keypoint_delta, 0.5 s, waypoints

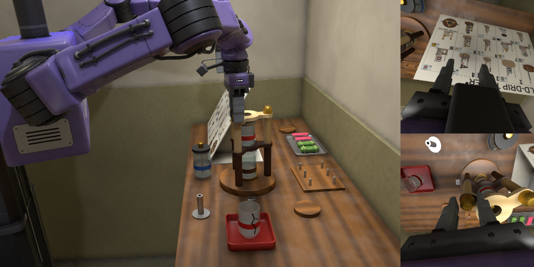R 80 302 907, 0 100 0, -10 0 100, 36. L 57 228 1232, 0 100 0, 2 0 100, 50. Camera 541, -2 36 93, 100 7 0

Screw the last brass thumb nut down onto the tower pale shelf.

R500500500486500520515500480 L500500501499501498499500498
